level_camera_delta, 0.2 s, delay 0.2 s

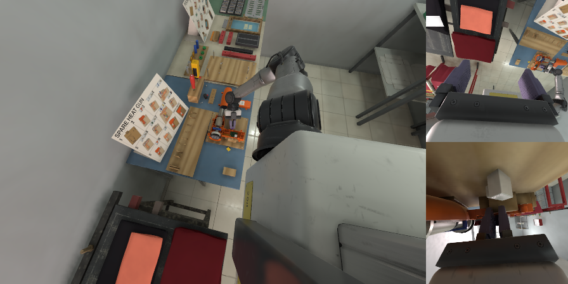R 122 802 423, 2 71 -71, 100 0 3, 10. L -310 190 -121, 0 100 0, 17 0 98, 94. Base. Head -80 69. Camera 1710, 0 93 36, 100 0 0

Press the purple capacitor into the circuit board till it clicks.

R500504501500500500490 L500500500 B500500500 E500500
